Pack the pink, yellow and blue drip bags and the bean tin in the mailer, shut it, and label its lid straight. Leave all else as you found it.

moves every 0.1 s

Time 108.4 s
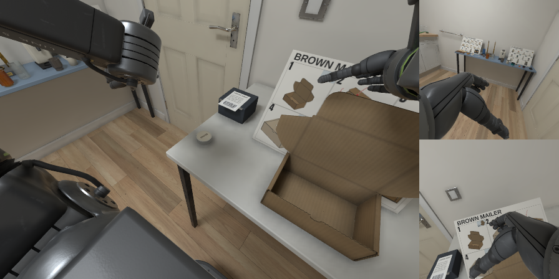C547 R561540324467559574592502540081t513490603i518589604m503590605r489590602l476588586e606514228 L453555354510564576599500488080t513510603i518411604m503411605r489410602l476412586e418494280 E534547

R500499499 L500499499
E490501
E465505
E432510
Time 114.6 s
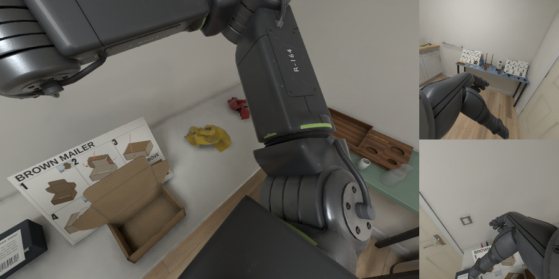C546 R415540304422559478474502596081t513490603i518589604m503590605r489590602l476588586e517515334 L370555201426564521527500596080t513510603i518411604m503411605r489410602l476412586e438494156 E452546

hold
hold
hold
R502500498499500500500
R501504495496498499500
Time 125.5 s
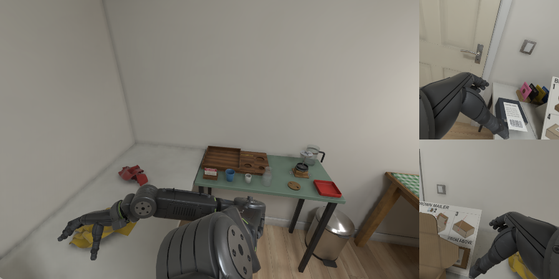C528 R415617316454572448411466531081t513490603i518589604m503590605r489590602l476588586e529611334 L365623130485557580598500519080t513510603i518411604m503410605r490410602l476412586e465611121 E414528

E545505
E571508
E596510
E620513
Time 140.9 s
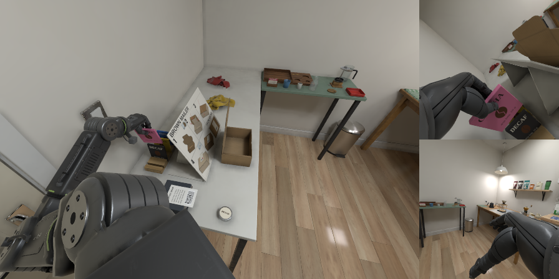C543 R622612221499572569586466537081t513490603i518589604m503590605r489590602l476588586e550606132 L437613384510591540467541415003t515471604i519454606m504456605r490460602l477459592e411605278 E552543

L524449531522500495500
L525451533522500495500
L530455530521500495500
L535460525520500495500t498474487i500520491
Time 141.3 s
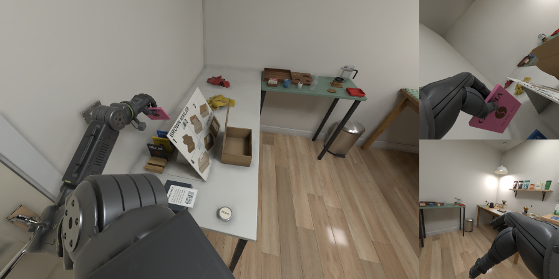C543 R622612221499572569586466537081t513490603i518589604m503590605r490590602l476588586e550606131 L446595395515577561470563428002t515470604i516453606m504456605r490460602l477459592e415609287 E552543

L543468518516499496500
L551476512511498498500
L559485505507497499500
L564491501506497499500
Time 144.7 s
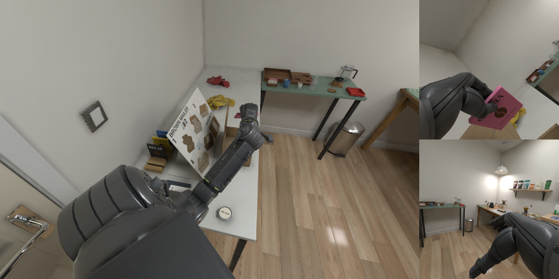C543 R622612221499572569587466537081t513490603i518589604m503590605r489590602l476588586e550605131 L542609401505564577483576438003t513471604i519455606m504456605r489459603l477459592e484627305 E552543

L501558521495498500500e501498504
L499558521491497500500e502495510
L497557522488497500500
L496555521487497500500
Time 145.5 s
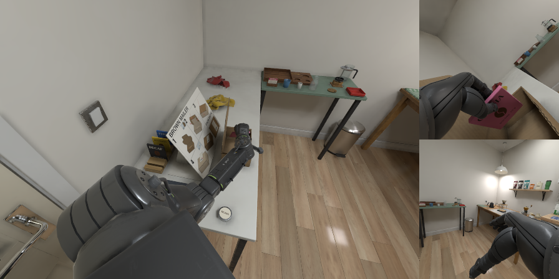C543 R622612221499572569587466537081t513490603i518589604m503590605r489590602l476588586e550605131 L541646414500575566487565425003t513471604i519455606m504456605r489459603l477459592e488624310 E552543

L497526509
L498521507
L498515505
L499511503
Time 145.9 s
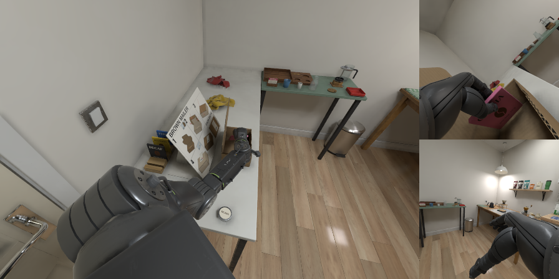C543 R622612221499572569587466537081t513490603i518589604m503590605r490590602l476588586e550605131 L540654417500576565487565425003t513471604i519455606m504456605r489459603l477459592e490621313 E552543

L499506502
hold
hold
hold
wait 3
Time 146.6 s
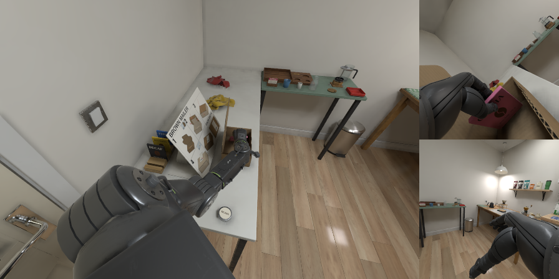C543 R622612221499572569587466537081t513490603i518589604m503590605r489590602l476588586e550605131 L540656417500576565487565425003t513471604i519455606m504456605r489459603l477459592e491621314 E552543

L500500499
hold
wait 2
L499499499t498479491i498514494m500504498r501505497
L499500498t499492498i499505498m500501499r500502499
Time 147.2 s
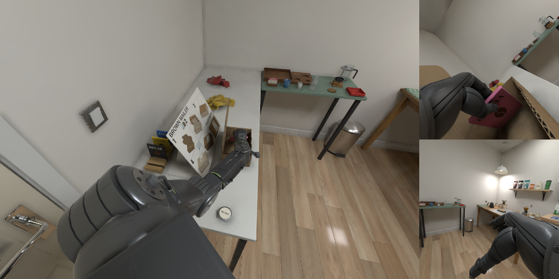C543 R622612221499572569587466537081t513490603i518589604m503590605r489590602l476588586e550605131 L541656417500576565487565425003t513472604i518455606m504456605r489459603l477459592e491621314 E552543

L499505493497500499500t500501500i500499500m500499500r500499500l500499500
L499510489494500500500t500501500i500499500m500499500l500498500
L498513489488500500500t500501500i500498500m500498500r500498500l500497500
L498514492484500500500t499502500i500498500m500497500r500497500l500497500
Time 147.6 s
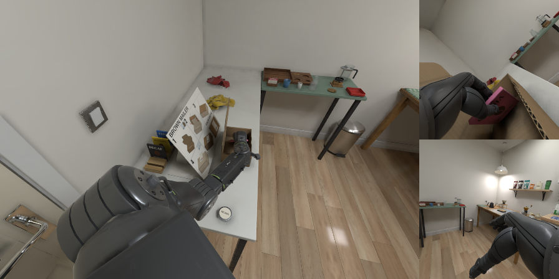C543 R622612221499572569587466537081t513490603i518589604m503590605r489590602l476588586e550605131 L540659414501580560487560421008t513474605i518453606m504455605r489457603l477457592e491622312 E552543

L499515495481500500500t499504499i500493499m500493500r500493500l499494500
L500514495481500500500t500510499i500488499m500488500r500486500l500484500
L500506489487500500500t500512499i500486499m500487500r500483500l499483500
L499496482493500500500t500507500i500491500r501488500l500487500e490508492
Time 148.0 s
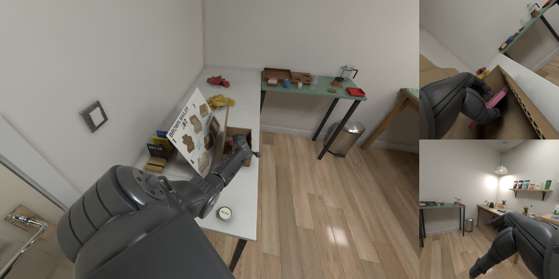C543 R622612221499572569587466537081t513490603i518589604m503590605r489590602l476588586e550605131 L540664411501591542487542410028t513483604i518441605m504443605r489443603l477442592e492621312 E552543

L498481483i499497500e486510490
L497467489501501500500e487506494
L497459495502500500500t500498500e491503497
L497456497503500500500t500497500
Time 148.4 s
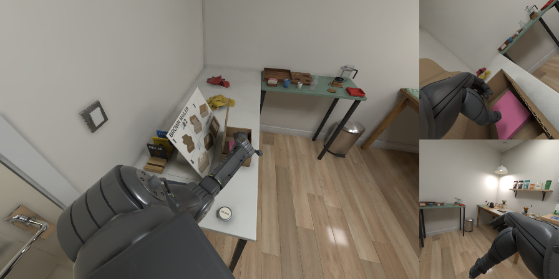C543 R622612221499572569586466537081t513490603i518589604m503590605r489590602l476588586e550605131 L540655407501591542486541410034t512485604i517438605m504439605r490438603l477437592e488624310 E552543

L496451495504500500500
L494446491506501500500
L492441487507501500500
L492438484508501499500
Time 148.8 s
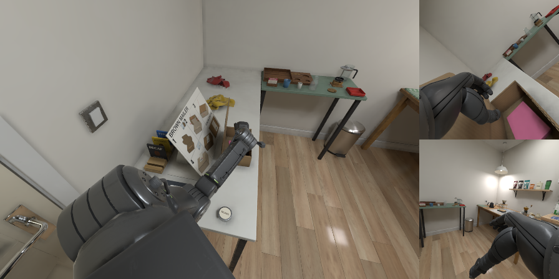C543 R622612221499572569587466537081t513490603i518589604m503590605r489590602l476588586e550605131 L539639405501589546486546412032t513483604i517438605m504439605r490438603l477437592e485625308 E552543

L491437483508501500500
L491437483509501500500
L490438484509501500500e495498505
L488441485508501500500e495497508
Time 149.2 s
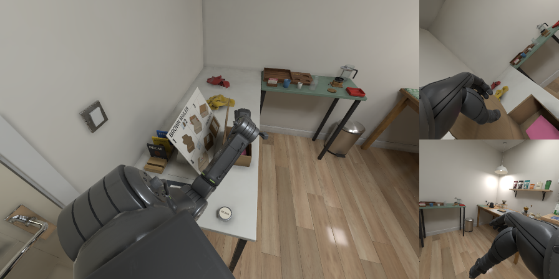C543 R622612221499572569587466537081t513490603i518589604m503590605r489590602l476588586e550605131 L536615399502583556485555418032t513483604i517438605m504439605r490438603l477437592e483626308 E552543

L482448488507501500500e490496509
L474456492507501500500
L462467498505503499500
L452478503502504500500
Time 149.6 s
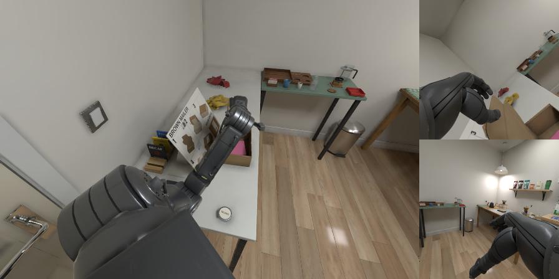C543 R622612221499572569587466537081t513490603i518589604m503590605r489590602l476588586e549605131 L528599396504578562483562423032t513483604i517438605m504439605r490438603l477437592e477625311 E552543

L443487507501506500500
L438493510500506500500
L435497511500506500500e441494498
L434498511500506500500e437490496
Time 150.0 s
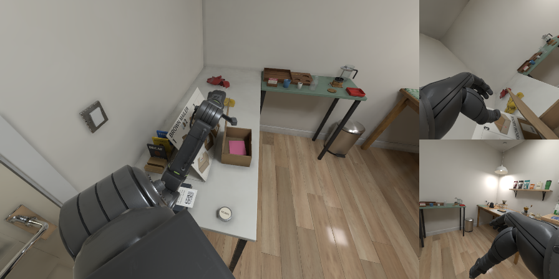C543 R622612221499572569587466537081t513490603i518589604m503590605r489590602l476588586e550605131 L508596399508578562478562425032t513483604i517438605m504439605r490438603l477437592e460624312 E552543

L434499510499505500500e440487493
L434499510498504500500
L434501510497503501500
L434503509496503501500
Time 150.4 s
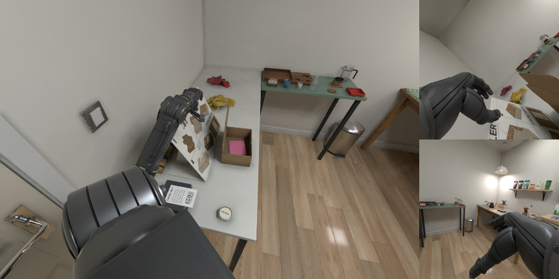C543 R622612221499572569586466537081t513490603i518589604m503590605r489590602l476588586e550605131 L485596402512579560473560425032t513483604i517438605m504439605r490438603l477437592e441619309 E552543

L434505509495503501500
L435506509494503501500
L438508509494502501500
L441511508494502502500
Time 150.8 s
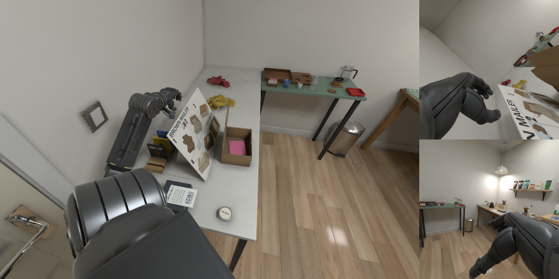C543 R622612221499572569586466537081t513490603i518589604m503590605r489590602l476588586e550605131 L466598405513583554469556423032t513483604i517438605m504439605r490438603l477437592e428613305 E552543

L448518506491502502500
L457526505488501503500
L467536503483500504500
L475544502480500505500
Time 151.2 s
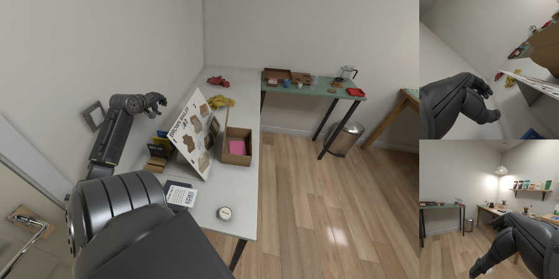C543 R622612221499572569586466537081t513490603i518589604m503590605r489590602l476588586e550605131 L447607408512590542466543416032t513483604i517438605m504439605r490438603l477437592e422608304 E552543

L482551500478500506500
L486554499479500506500
L490553499481500506500
L492552499484500505500
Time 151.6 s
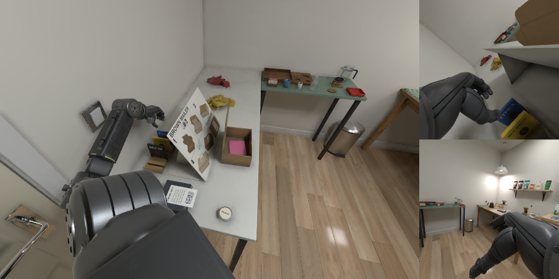C543 R622612221499572569586466537081t513490603i518589604m503590605r489590602l476588586e550605131 L441626407506598517464518409032t513483604i517438605m504439605r490438603l477437592e421605307 E552543

L496548501488500504500
L498545501491500503500
L500530501
hold
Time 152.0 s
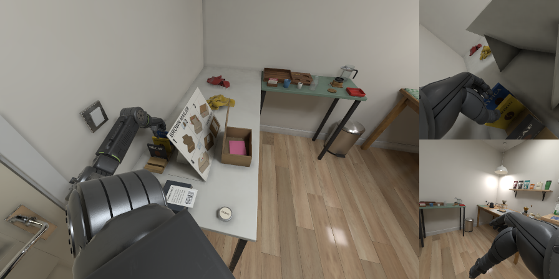C543 R622612221499572569586466537081t513490603i518589604m503590605r489590602l476588586e550605131 L440640407502600505463506407032t513483604i517438605m504439605r490438603l477437592e423605310 E552543

hold
L500499499500499500500
L500499499
hold
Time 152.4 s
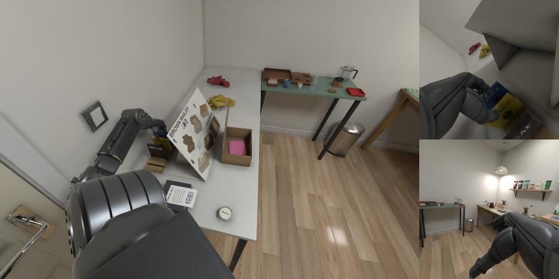C543 R622612221499572569586466537081t513490603i518589604m503590605r489590602l476588586e550606131 L440642407502600504464505407032t513483604i517438605m504439605r490438603l477437592e423605311 E552543

L500500499t500498500i500502500m500503500r500504499l500501499
L500505500t500496500i500504500m500505500r500506499l500503499
L499511500t500496500m500505500l500504500
L499516500t500496500i500504500m500505500r500504500l500505500
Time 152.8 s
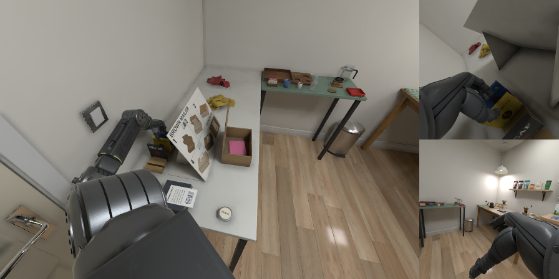C543 R622612221499572569586466537081t513490603i518589604m503590605r489590602l476588586e550606131 L440644407502600504464505407025t513480604i517442605m504443605r490443602l477439591e424605311 E552543

L499517500t500496500i500504500m500505500r500504500l500505500
L500517500500499500500i500504500m500505500r500504500l500505500
L500516499t500496500i500504500m500505500r500504500l500505500
L500512499t500496500i500504500m500505500r500504500l500505500
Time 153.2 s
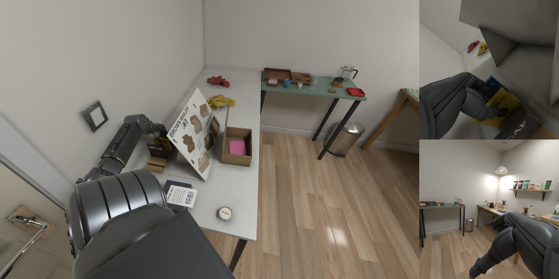C543 R622612221499572569586466537081t513490603i518589604m503590605r489590602l476588586e550605131 L440650407502600504464504407015t513476604i517446605m504449605r490448602l477446592e425607311 E552543

Lt500496500i500504500m500505500r500504500l500505500
Lt500496500i500504500m500505500r500504500l500505500
Lt500496500i500504500m500505500r500504500l500505500
Lt500501500i500504500m500501499r500504500l500505500
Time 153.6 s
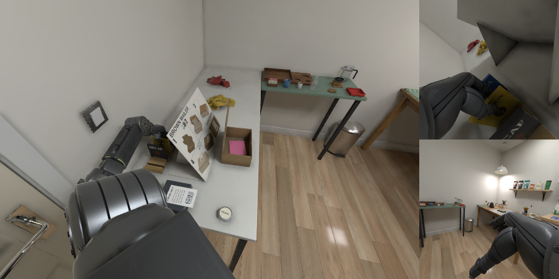C543 R622612221499572569586466537081t513490603i518589604m503590605r490590602l476588586e550606131 L440652407502600504465505407007t513472605i517451605m504454606r490453602l476452592e426607311 E552543

Lt500501500i500504500m500500499r500504500
Lr500504500
L500498499t501487496i500504498m500504499r500504500l501503500
L500493499t502475491i500509496m500507498
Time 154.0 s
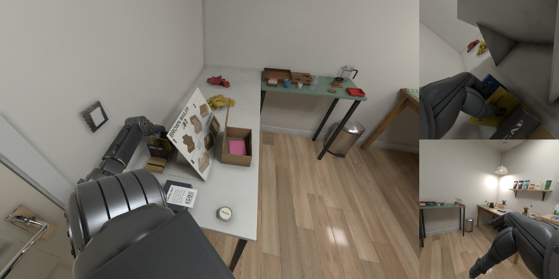C543 R622612221499572569586466537081t513490603i518589604m503590605r489590602l476588586e550605131 L440652407502600504465505407006t513473605i517454605m503455605r490457602l477456592e426607311 E552543

L500486499t503469485i499513493m500509496r500504498
L500479499501500500500t503472486i499514493r501505497
L500473498502500499500t503472487i499515493m501510495r501506497
L500463497505500499500r501505498
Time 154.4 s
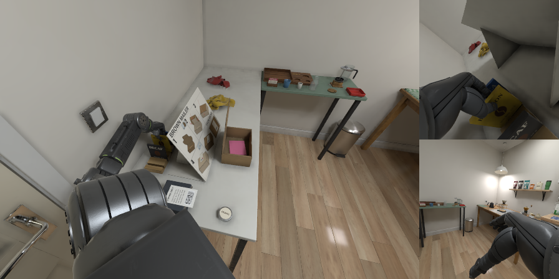C543 R622612221499572569586466537081t513490603i518589604m503590605r489590602l476588586e550605131 L440647407502600505465505407003t513469604i516453605m502455605r490457602l477458592e424606310 E552543

L500453495508500498500t502473487i502516493r500503499
L500446493514500497500t500474487i503519492
L501444492518500495500
L503443492521500495500t497473487i495516493r501504498
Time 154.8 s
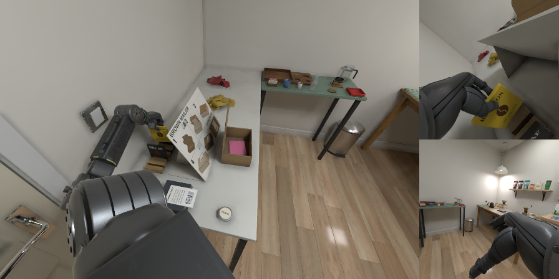C543 R622612221499572569586466537081t513490603i518589604m503590605r489590602l476588586e550605131 L440631406504599517465517408002t517469604i520453605m502457605r489459602l477458592e421607305 E552543

L506444494522500495500
L510444498523500495500i499518492
L514445501523500494500
L517446503523500494500t496475487i500519491
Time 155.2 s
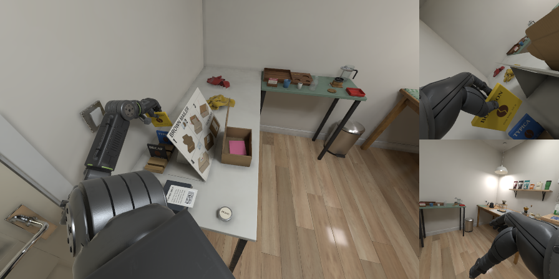C543 R622612221499572569586466537081t513490603i518589604m503590605r489590602l476588586e550606131 L443609406511589545467546417002t516470604i521453606m502457605r490460601l477458592e422610300 E552543

L520448503523500494500t496473486i495516492
L525452502522500494500t496471486i495513494
L531459500521500495500
L540468496516499496500
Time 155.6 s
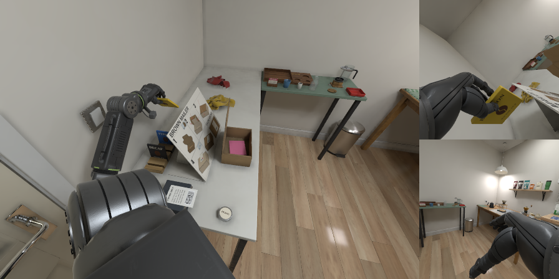C543 R622612221499572569586466537081t513490603i518589604m503590605r490590602l476588586e550606131 L451592407516573566471567432003t514471605i520455605m502457605r490459602l477458592e427614301 E552543

L548476493511498498500
L556485490507498498500
L561491487506498499500
L564495485505497499500i498515493m502509495r501505498
